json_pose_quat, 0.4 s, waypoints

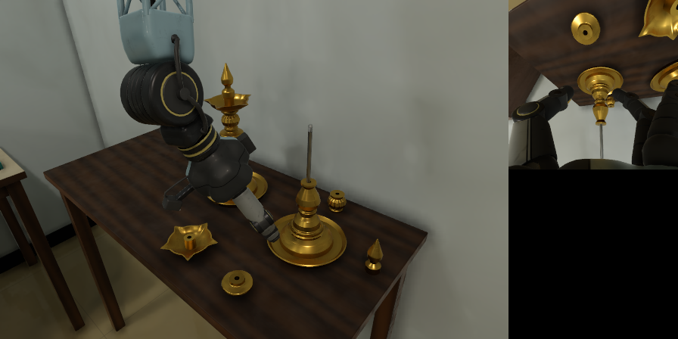R 574 -20 137, 46 -3 -89, 6 100 0, 69, tips 0 -47 175, 30 124 157, 0 45 178, -30 125 157. Camera 345 -462 522, 40 77 -50, 88 -48 -4
{"arm": {"position": [0.574, -0.020, 0.137], "rotation": [0.236, 0.029, 0.971, -0.007], "gripper": 0.069, "thumb": [0.000, -0.047, 0.175], "index": [0.030, 0.124, 0.157], "middle": [0.000, 0.045, 0.178], "ring": [-0.030, 0.125, 0.157]}}

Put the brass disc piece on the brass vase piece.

{"arm": {"position": [0.524, -0.026, 0.113], "rotation": [0.208, 0.242, 0.946, -0.053], "gripper": 0.070, "thumb": [0.000, -0.048, 0.175], "index": [0.030, 0.124, 0.158], "middle": [0.000, 0.046, 0.178], "ring": [-0.030, 0.124, 0.156]}}
